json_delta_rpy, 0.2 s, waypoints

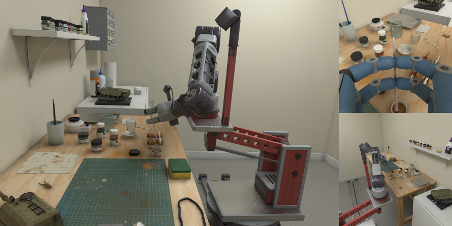R 625 489 152, 57 -72 -41, -79 -62 0, 0, tips 18 -8 130, 18 6 131, -18 7 131, -18 -8 131. Base. Camera 647 1461 420, -9 -96 -25, -100 8 5

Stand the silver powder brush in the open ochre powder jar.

{"arm": {"position": {"x": 4.1, "y": -10.2, "z": -9.8}, "rotation": {"roll": 0.5, "pitch": 0.3, "yaw": -0.3}, "thumb": {"thumb_x": 0.0, "thumb_y": 2.6, "thumb_z": -2.0}, "index": {"index_x": 0.0, "index_y": -5.8, "index_z": -3.5}, "middle": {"middle_x": 0.0, "middle_y": -7.0, "middle_z": -5.0}, "ring": {"ring_x": 0.0, "ring_y": 8.0, "ring_z": -5.0}}, "base": {"forward": 0.0, "left": -0.1, "turn_left": 0.0}}
